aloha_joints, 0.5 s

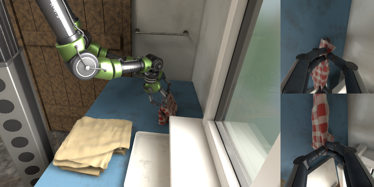R joints -16 10 76 5 -90 51, 564 -140 110, 46 -33 -83, 67 -48 56, 0, tips 0 -10 143, 12 4 144, -12 3 145. L joints -17 14 56 99 -18 75, 653 -17 110, 46 -33 -83, 67 -48 56, 0, tips 0 6 145, 12 -9 146, -12 -9 146. Torso joints 776. Base. Camera 173 -811 597, 32 82 -48, 94 -35 2
[-0.302, 0.250, 0.985, 1.729, -0.309, 1.316, 0.00, 0.000, 0.006, 0.145, 0.012, -0.009, 0.146, -0.012, -0.009, 0.146, -0.272, 0.181, 1.322, 0.081, -1.565, 0.892, 0.00, 0.000, -0.010, 0.143, 0.012, 0.004, 0.144, -0.012, 0.003, 0.145, 0.776, 0.000, 0.000, 0.000]

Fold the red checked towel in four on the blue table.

[-0.283, 0.182, 1.066, 1.721, -0.330, 1.325, 0.00, 0.000, -0.009, 0.137, 0.012, 0.003, 0.141, -0.012, 0.004, 0.141, -0.320, 0.137, 1.368, 0.067, -1.553, 0.939, 0.00, 0.000, 0.000, 0.138, 0.012, -0.004, 0.140, -0.012, -0.006, 0.141, 0.776, 0.000, 0.000, 0.000]
